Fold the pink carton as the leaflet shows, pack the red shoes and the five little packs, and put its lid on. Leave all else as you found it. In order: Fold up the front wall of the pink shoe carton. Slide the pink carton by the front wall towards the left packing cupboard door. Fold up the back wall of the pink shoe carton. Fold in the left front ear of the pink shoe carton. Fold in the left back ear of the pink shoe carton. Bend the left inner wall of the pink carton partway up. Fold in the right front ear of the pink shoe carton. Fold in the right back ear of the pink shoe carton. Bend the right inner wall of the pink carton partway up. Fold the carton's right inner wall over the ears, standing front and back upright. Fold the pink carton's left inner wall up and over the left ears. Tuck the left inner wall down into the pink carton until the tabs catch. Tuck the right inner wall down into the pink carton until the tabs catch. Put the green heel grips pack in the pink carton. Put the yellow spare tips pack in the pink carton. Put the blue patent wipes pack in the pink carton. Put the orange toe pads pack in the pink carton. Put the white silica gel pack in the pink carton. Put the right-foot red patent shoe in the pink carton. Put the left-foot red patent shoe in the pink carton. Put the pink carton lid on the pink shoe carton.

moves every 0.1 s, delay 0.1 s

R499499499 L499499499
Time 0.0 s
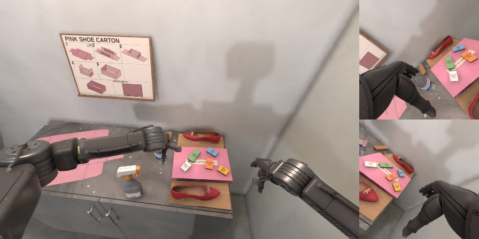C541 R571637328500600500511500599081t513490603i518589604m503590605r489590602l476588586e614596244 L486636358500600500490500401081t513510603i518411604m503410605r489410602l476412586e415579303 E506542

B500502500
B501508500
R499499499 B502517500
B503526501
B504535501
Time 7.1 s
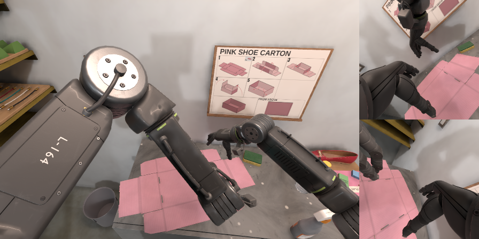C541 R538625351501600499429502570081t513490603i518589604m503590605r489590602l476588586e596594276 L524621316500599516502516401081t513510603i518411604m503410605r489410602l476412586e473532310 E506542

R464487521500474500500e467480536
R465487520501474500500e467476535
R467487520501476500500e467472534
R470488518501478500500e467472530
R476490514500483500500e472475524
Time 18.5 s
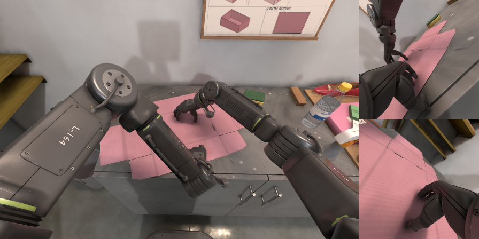C551 R508639366499600502402498519066t512500604i517575606m504582606r490581602l476581589e569588301 L519643318502599516489516402025t514486590i513434591m505464563r492467556l482467550e464555315 E502551

Rt500508501i501503500m498500502 L495501511e487506502
Ri501504500 L495502512499500501500e486507502
Rt500506501 L496502511e486507502
Ri500502499 L497502510e488508501
Rt500505501 L497501509500500500500e489506501
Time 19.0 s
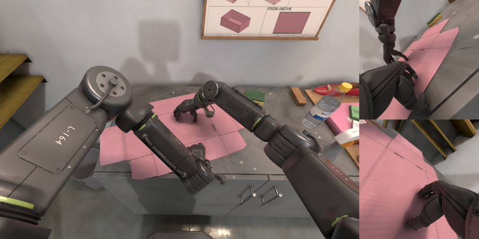C551 R508639366499600502402499518066t512502605i518579606m503581606r490581602l476581589e569587302 L519643320501599515488515402025t513487591i513434591m505464563r492467556l482467550e461557316 E502551

Rt500504501m498500502
Rt500503501i500501500 L498502506t498499499
Rt501502500
Rm499500502 Lt498497499
Rt501501500 Lt498497499
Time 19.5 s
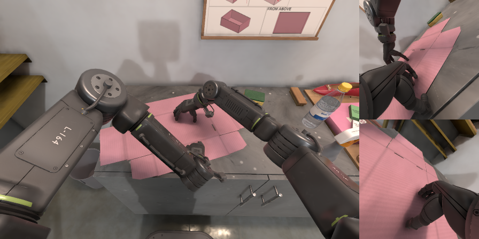C551 R508639366500600502402499518067t512502605i518581605m503581605r490581602l476581589e569587302 L518642322501599515488515402028t515489591i513434591m505464563r492467556l482467550e458559316 E502551

Rt501501500
Rt501500500 Lt498496499
Rt501499500
Rm500501502 L499501506t498496498
Rt502499500 L499500507t497495498
Rt502498500 L498498508
L498494509
Rt502497500 L498490510t497494497
L498486511t498494497
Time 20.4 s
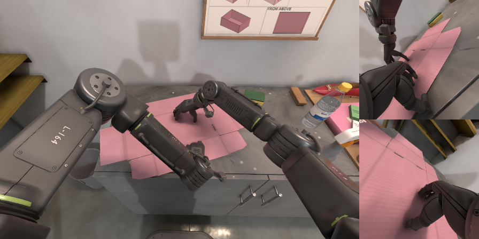C551 R508639366500600502402499519067t512501605i518581605m503581605r490581602l476581589e569587302 L518641322501599515488515402028t516489592i513434591m505464563r492467556l482467550e458558316 E502551

Rt502496500 L497482513t498493496
Rt502495500 L496479516
R502519500 L496478518t498492495e491479502
Rt503495500 L495478519
Rt503495499 L495478521t496492494
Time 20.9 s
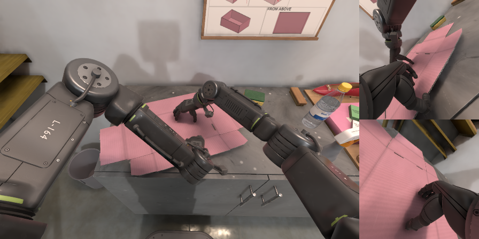C550 R508639367500600502402499519069t511500605i518581605m502581605r490581602l476581589e568587302 L517634324501599515488515402028t518489592i513434591m505464563r492467556l482467550e455553317 E502551

Rm502501502 L494480523t496492494
Rt504495499 L495484523
R503520500t505495499 L496491520t496494495
Rt505494499m503501502 L497498516t496495496
Lt497497497
